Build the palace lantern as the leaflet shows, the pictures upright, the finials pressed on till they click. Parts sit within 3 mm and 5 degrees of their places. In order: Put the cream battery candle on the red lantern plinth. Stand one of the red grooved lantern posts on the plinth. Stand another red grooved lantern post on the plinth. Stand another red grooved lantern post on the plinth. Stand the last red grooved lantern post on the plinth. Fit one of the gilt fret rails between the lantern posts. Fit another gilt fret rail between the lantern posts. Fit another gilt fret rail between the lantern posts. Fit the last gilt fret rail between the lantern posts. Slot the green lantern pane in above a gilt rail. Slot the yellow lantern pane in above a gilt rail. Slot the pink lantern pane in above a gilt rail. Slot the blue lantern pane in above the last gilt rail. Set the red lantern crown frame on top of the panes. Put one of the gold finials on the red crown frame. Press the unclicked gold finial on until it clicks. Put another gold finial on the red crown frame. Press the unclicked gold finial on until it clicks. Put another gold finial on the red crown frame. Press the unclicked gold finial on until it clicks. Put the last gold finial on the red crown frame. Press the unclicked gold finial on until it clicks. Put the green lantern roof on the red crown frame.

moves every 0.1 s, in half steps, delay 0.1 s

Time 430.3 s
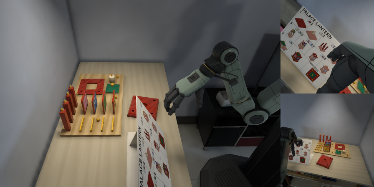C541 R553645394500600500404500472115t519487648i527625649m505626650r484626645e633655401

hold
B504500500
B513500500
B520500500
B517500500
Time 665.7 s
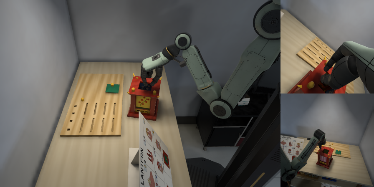C541 R513652445493600504401494492007t519537648i521574650m508552586r487549577e597652411

R394506526509502500500i499508500m500500503
R396510527509502500500
R396510527509500500500t501499500r500500501
R396510527509500500500
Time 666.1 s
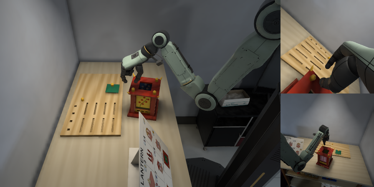C541 R489653451495599510400496492018t519530648i520582650m508552589r487548579e581648418

R396510527511500501500
R396510527511500501500
R396510527511500501500
R396510527511500501500
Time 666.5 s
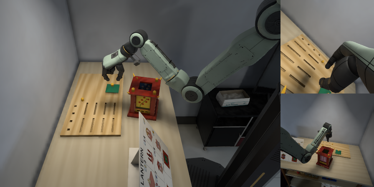C541 R466656457497599517400498491018t520530648i520582650m508552589r487548580e565641423

R396510527511500501500
R399510526511500501500
R401510525509500500500
R409512523508502502500
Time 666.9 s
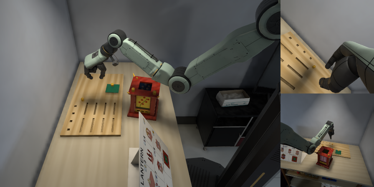C541 R443658463499597523400501491018t520530648i520582650m508552589r487548580e548629427

R418516520508500502500
R427524519508500502500
R440540517507500504500
R454554513505500503500
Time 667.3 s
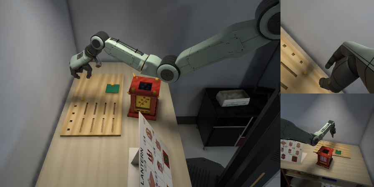C541 R427664468500596528400502492018t520530648i520582650m508552589r487548580e536618429

R473558508
R488554505
R498536503
R503514502
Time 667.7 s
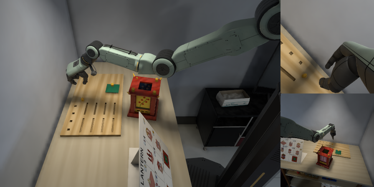C541 R422674469499596529400502492018t520530648i520582650m508552589r487548580e533614430

hold
hold
hold
hold
R499500502
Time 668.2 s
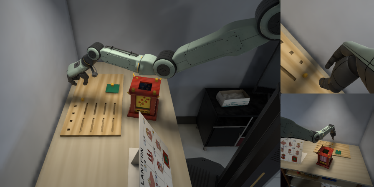C541 R423675469499596529400501492018t520530648i520582650m508552589r487548580e534615429

hold
hold
hold
R500504500
R500514500e500512500
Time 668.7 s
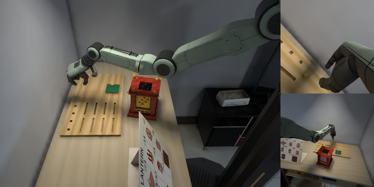C541 R423675469499596529400501492018t520530648i520582650m508552589r487548580e534614430

R500528500e500530500
R500542500e500542500
R500550500e500542500
R500550500e500540500
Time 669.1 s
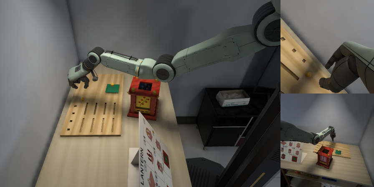C541 R423684469499596529400501492018t520530648i520582650m508552589r487548580e534622430

R500542500e500540500
R500538500e500542500
R500536500e500542500
R500528500e501542498
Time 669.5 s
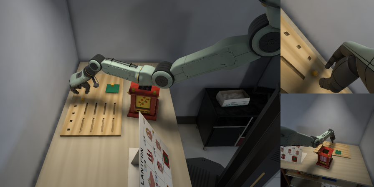C541 R423694469499596529400501492018t520530648i520582650m508552589r487548580e534631430

R500512500
hold
hold
hold
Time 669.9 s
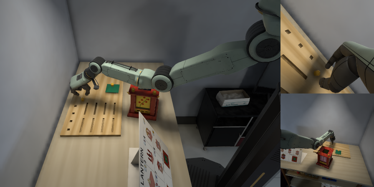C541 R423695469499596529400501492018t520530648i520582650m508552589r487548580e534634430

hold
R496526500502498501500t500502500i500498500
R491546500503498499500t500505500i501495500
R494542499i501495500
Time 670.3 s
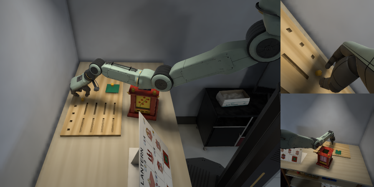C541 R422700469499595530400501491015t520532648i520580650m508552589r487548580e532632430

R498526499t499504500i500495500
R503516499t499503500i500495500
Rt500503500i501495500
Rt500504500i501494500
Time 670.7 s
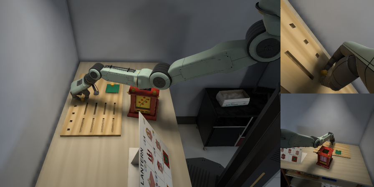C541 R421703469499595530400501491008t519536648i521574650m508552589r487548580e531631430

Rt500504500i500494500
Rt500499500i500496500
R502504501t501503499i501496498
R502506501t501508498i501493497m500500497r500500497
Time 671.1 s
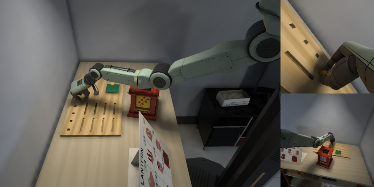C541 R421704469498595530400501491005t519537649i521570650m508552589r487548580e531631430

Rt501510497i501492497m500500496r500500496
R500500500
R503480499m500500496r500500496
R505456498t501508498i502491497m500500496
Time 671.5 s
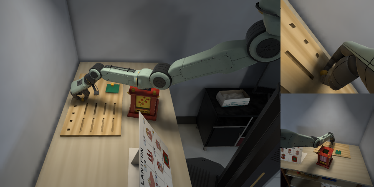C541 R422702469499595530400501491004t519539648i521570650m508553585r487548575e532632430

R513440493m500500496r500500497
R522434489m500500496r500501497
R531436485
R539440483m500500496r500501497
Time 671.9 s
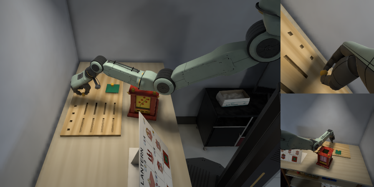C541 R426688467498595530400501491004t519538648i522570650m508553580r487549571e538640428

R546444480
R556448478m500501497r500501498
R566452477
R576454478r500502499
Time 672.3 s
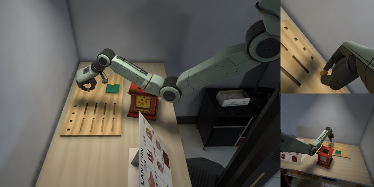C541 R439676462497595530400500491004t519538648i522570650m508554576r487550568e546648424

R586458482
R592462487
R595464494
R596464501499500497500
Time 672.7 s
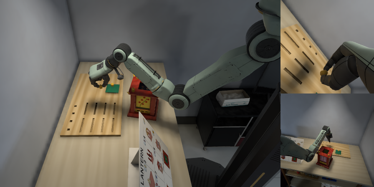C541 R459667459497595530400500491004t519538648i522570650m508554576r487552568e558657422

R595466510
R596466517
R596466526
R594470532
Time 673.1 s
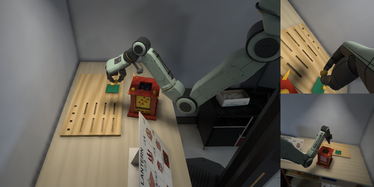C541 R480660462497595531400500491004t519538648i522570650m508554576r487552568e567662423

R590474539
R584482542
R571492542499500497500
R554506535t502509498i501492498
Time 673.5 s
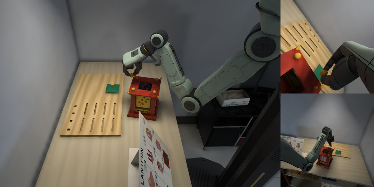C541 R499656471497595530400500490004t519538648i522570650m508554576r487552568e575664427

R528520520
R509522508
R502514501t501507499i500493498
Rt501504499i500495498
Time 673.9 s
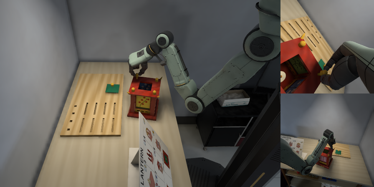C541 R503659473498595530400501491004t520539648i522571650m508554576r487552568e579666427

Rt501503499i500496499m500500503r500499502
Rm500499504r500499503
Rm500499504r500499503
Rr500499502
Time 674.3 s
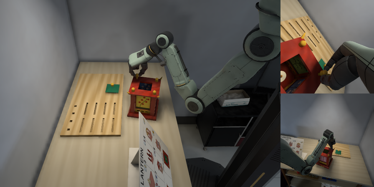C541 R503659473498595530400501491005t520538648i521571650m508553580r487550571e579666427

R500498500
hold
hold
R502502501497500501500m500500501r500500501
R501504503
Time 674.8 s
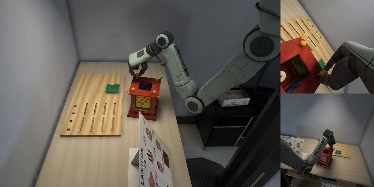C541 R503659473498595530400501491005t520538648i521571650m508553580r487550572e579666427

R501506503497500501500
R500510500
R500512500
R500510500
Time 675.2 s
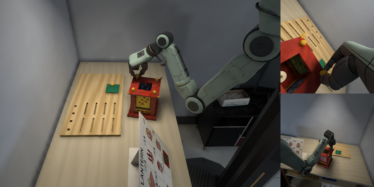C541 R503661474498596528400500491005t520538648i521571650m508553581r487550572e580666426

R500506500
hold
hold
hold
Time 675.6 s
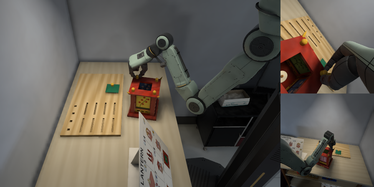C541 R503662474498596528400500491005t520538648i521571650m508553581r487550572e580666426

R501502498t500502500i500498500
Rt501500500i500499500
Rt500499500i500501500
hold
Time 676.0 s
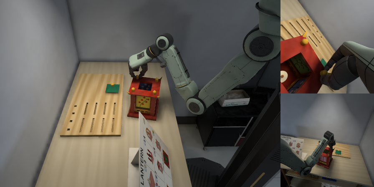C541 R503662474498596528400500491006t520537649i521572651m508553581r487550572e581666426

Rt500499500i500501500
Rt500499500i500501500
R503494499500500509500t500495500i499505500
R505488498499500518500i499507499m500500503r500499503
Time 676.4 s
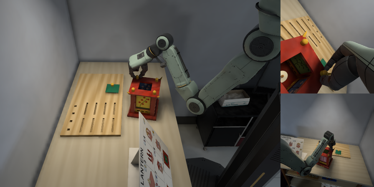C541 R503662474495596528400498491009t520535648i521574651m508553581r487550572e582667425

R506490501m500501504r500499505
R503496502t499500500m499501504r500499505
Ri500501500r500500504
Rm500500503
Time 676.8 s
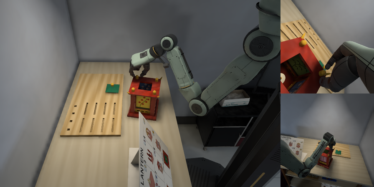C541 R504661474490596528401492491015t520532648i520580650m508554585r487549578e584668425

Rt500502500i500499500m500499504
R498500499499500502500t500505500i500496500
hold
Rt500504500i500495500
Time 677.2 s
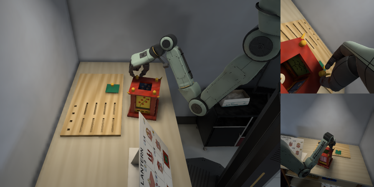C541 R503661474489596527401492491010t519536649i521577650m508552589r487549579e584668425

Rt500504500i500495500
Ri501495500
Rt500504500i501495500
R500504500t500504500i501495500
